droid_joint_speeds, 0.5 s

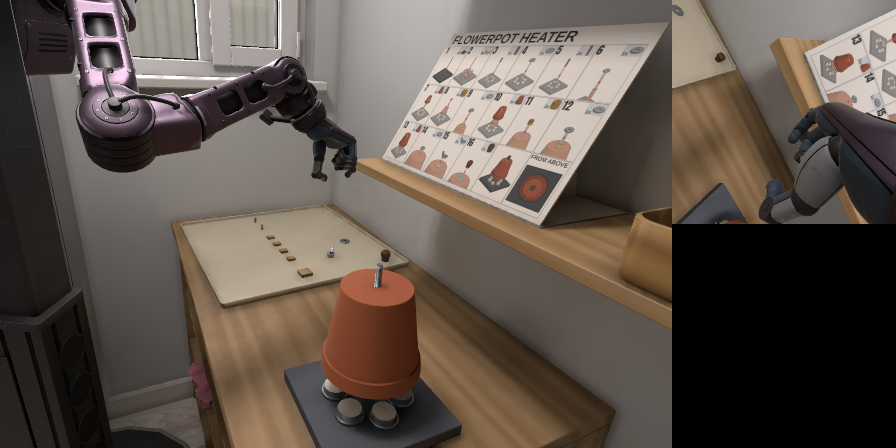R joints -46 18 71 121 34 -73 1, 86 -560 1113, -22 -19 -96, 69 -72 -1, 28, tips 13 12 91, 13 68 91, 5 36 62, -9 34 55, -18 33 50. Torso joints 917. Base. Camera -659 -603 1319, 93 5 -37, 7 -100 5

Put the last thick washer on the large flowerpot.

[-0.01, 0.01, 0.01, 0.01, 0.01, -0.01, 0.01, 0.65, 0.000, 0.000, 0.000, 0.000, 0.000, 0.000, 0.000, 0.000, 0.000, 0.000, 0.000, 0.000, 0.000, 0.000, 0.000, -0.076, 0.000, 0.000, 0.000]
